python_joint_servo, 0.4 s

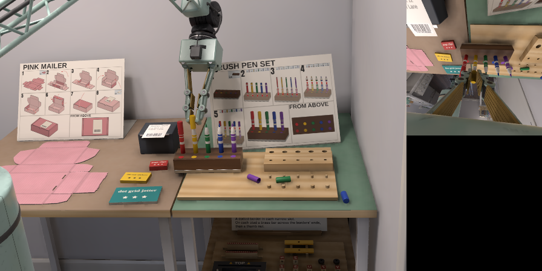R joints 21 69 60 -8 89 -10, 768 -344 951, -61 8 -79, -14 -99 0, 15. Torso joints 252. Base. Camera -761 -641 1519, 91 16 -38, 14 -99 -9
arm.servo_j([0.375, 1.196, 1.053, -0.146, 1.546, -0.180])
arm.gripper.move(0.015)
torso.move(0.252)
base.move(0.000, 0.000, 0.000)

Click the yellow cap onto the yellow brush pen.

arm.servo_j([0.375, 1.206, 1.052, -0.146, 1.534, -0.179])
arm.gripper.move(0.000)
